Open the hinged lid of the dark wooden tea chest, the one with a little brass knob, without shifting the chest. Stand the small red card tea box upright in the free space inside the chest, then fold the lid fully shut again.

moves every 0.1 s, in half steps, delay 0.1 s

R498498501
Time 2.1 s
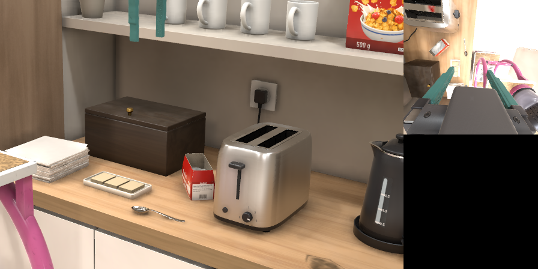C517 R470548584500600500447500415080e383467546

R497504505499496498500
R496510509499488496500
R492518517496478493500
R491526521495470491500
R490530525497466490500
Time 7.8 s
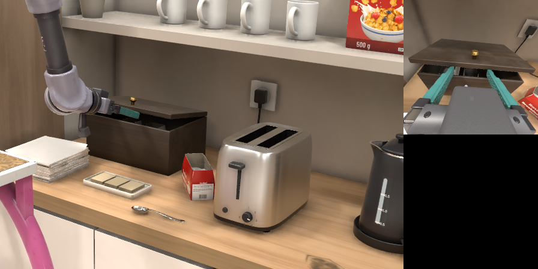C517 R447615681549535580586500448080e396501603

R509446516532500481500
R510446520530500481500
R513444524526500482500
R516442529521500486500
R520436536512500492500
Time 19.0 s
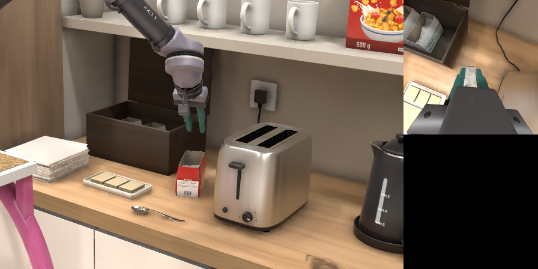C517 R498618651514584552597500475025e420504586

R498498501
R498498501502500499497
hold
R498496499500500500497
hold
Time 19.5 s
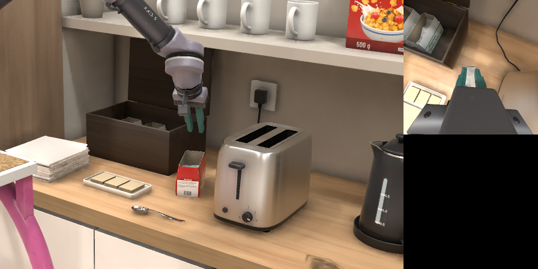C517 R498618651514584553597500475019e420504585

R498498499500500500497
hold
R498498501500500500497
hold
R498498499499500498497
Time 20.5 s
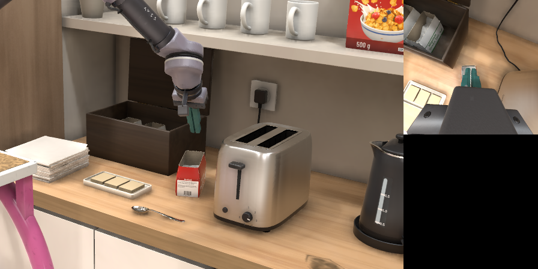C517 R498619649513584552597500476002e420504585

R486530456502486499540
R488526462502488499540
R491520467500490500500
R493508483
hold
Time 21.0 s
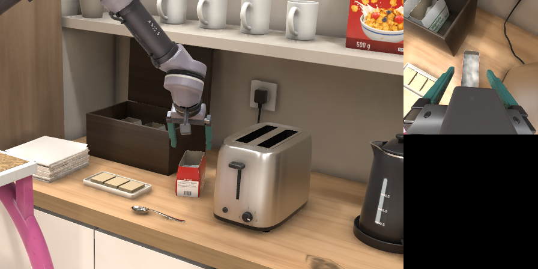C517 R495626639507584554599500487080e426505578

hold
hold
hold
R500520506500498500500
R499546513
R500564515500498500500
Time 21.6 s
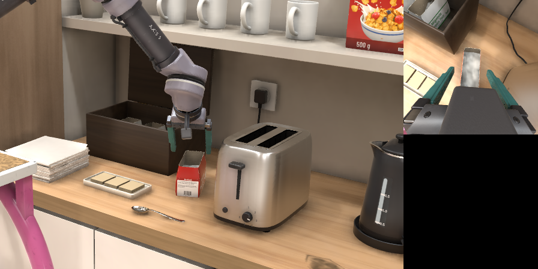C517 R495630639506584554599500488080e427507578

R500564516500496500500
R499552513
R498536509
R499516504
hold
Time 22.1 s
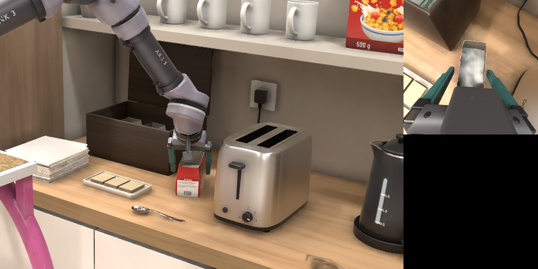C517 R496644643505584554600500490080e433518582

hold
R498498499500500500497
hold
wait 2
R498498501500500500497
hold
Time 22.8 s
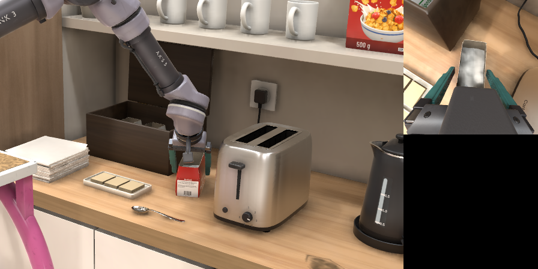C517 R496644643505584554600500490074e433518582

R498496499499500498497
R498496499
R496498501500500500497
hold
R498498499500500500497
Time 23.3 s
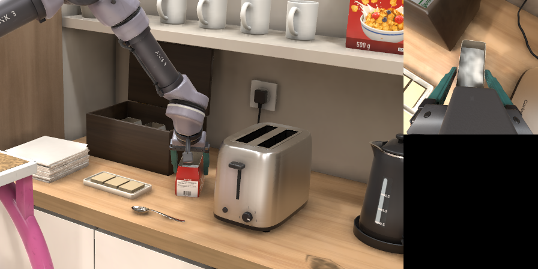C517 R496644643505584554600500490068e433518582

hold
R498496499500500500497
hold
R498496501
R498496501500500500497
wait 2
R498476501
R499452502502502499500
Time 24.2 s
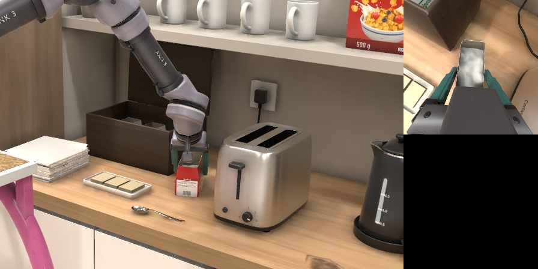C517 R496644643505584554600500490065e433518582

R497430513502508499500
R498416521500514500500
R496406532499518498500
R497408534499522498500
R495412535500522500500
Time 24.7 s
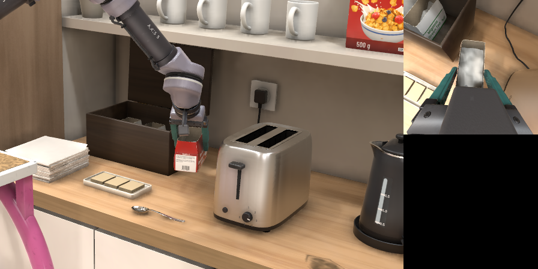C517 R496626647511584554598500481065e423507584

R498418532500520500500
R498436523500516500500
R496458516500510500500
R498478509500506500500
R499490502
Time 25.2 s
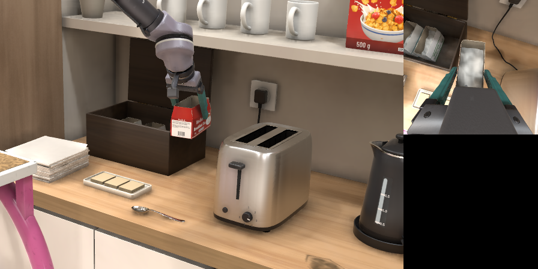C517 R495608655519584551594500465065e411498588

hold
hold
hold
R493498521500502500500
R489498544500506500500
R483498569500510500500
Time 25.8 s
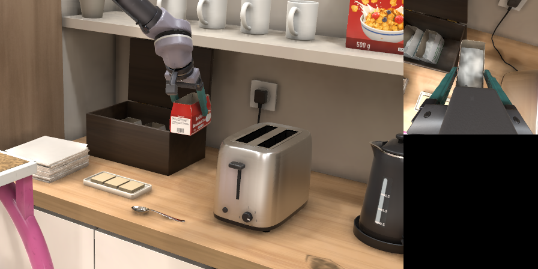C517 R494607658520584550593500463065e410498589

R479500582500512500500
R468500587501512498500
R462500581501512498500
R452498569500512500500
R447502556500510500500
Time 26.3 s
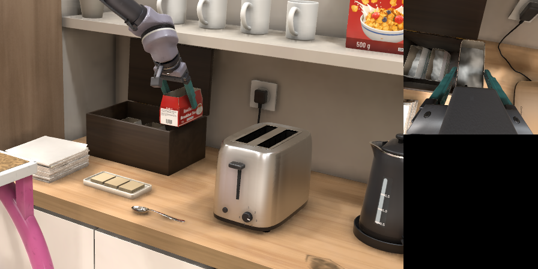C517 R487608680526584548588500453065e401504603

R449518543502506499500
R461536531500506500500
R478552518
R491562506e523528508
R501568498
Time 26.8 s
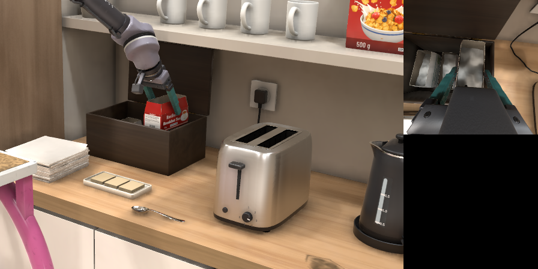C517 R477618689528584546585500448065e393509612

R500568500
R498564501
R498562499
R498550499
R498536501
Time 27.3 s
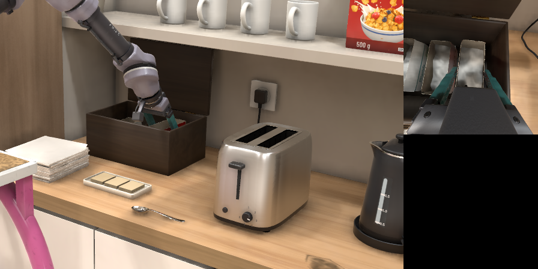C517 R477637689528584546585500448065e402518614

R498526501
R499518498
R498508499
hold
hold
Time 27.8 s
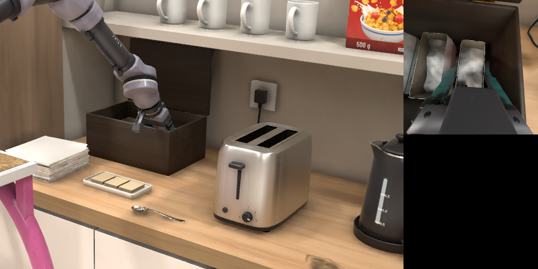C517 R477642689528584546585500448066e405522614

hold
R498498499500500500506
hold
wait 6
R495474495
R491446488
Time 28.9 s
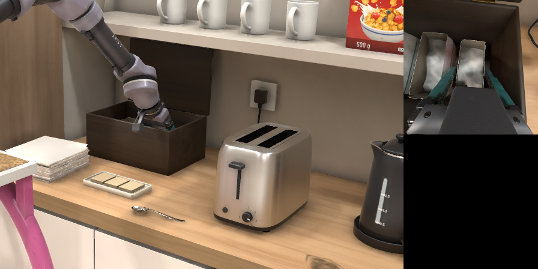C517 R477643689528584546585500448071e405522614

R487420481
R485406477501500498509e471430469
R489404482507496496500e489428451
R497416488512494492500
R503448495514494492500
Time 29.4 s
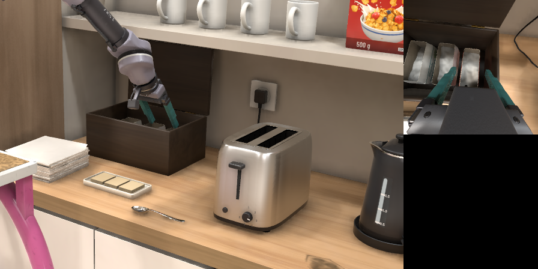C517 R475622685529582549586500449071e400506607

R505476503513494494500
R507488504511494495500
R502498501509494495500e583510424
R502498501509494495500
R510484506514492492500e623546380
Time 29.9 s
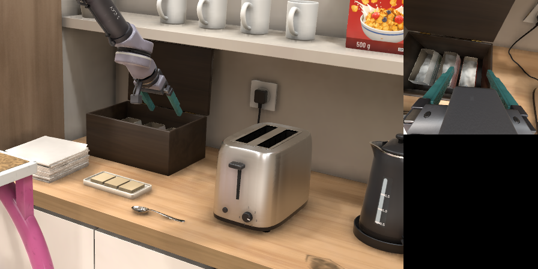C517 R476615685530575559589500454080e414502589

R512472513522490488500e622568376
R515466519529488486500e617590375
R521464515532486487500e605608382
R516468521534484487500e593632392
R521468517534484489500e580650399
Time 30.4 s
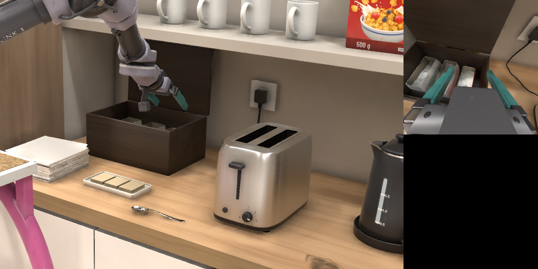C517 R480610688531559575593500462080e444521560

R521468515534482489500e562656415
R523468515532480489500e544654432
R523468515533480491500e526644451
R523466517533478493500e514620474
R525466516531476494500
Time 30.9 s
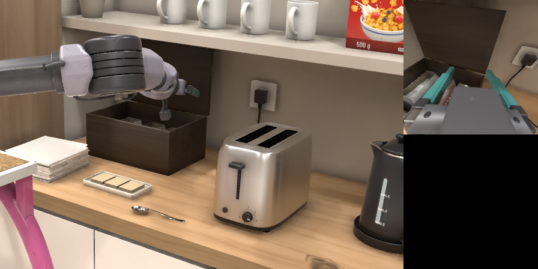C517 R488601692522531593597500477080e459558540

R529466515529474494500e500548515
R531464516528472497500e497512536
R533460524525474499500e495494559
R530462535518478499500
R513476555512486499500
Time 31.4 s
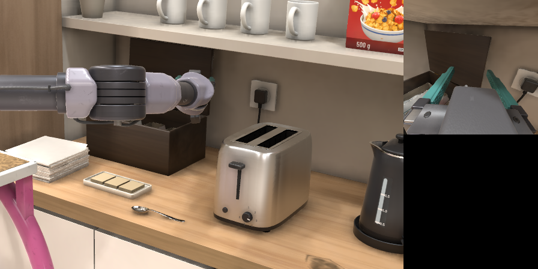C517 R497592696500505600600500500080e459568546

R497492567
R492498562
R494496547
R495496526
hold
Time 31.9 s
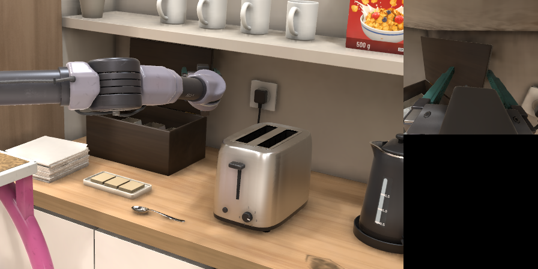C517 R499589711493500600600500507080e455569565

hold
hold
R488496485
R479496468e514500451
R475496455e516502436
